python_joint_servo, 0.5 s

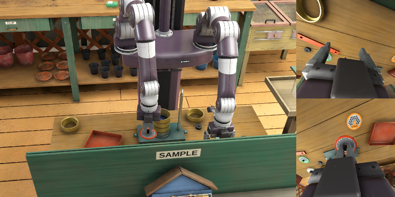R joints -9 30 40 88 -1 21 20, 432 -132 151, 1 -1 -100, -17 -99 0, 12. L joints -4 56 17 80 1 27 9, 507 156 108, -1 -1 -100, 10 -100 1, 94. Torso joints 831. Base. Camera 1502 -272 1168, -78 10 -62, 11 99 2
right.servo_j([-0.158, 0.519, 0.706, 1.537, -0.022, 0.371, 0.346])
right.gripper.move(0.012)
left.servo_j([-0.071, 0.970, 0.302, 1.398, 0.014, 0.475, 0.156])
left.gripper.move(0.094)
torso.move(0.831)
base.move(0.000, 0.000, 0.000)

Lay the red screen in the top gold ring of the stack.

right.servo_j([-0.441, 0.314, 0.799, 1.782, -0.003, 0.244, 0.477])
right.gripper.move(0.006)
left.servo_j([0.157, 1.238, 0.180, 1.070, -0.005, 0.647, -0.125])
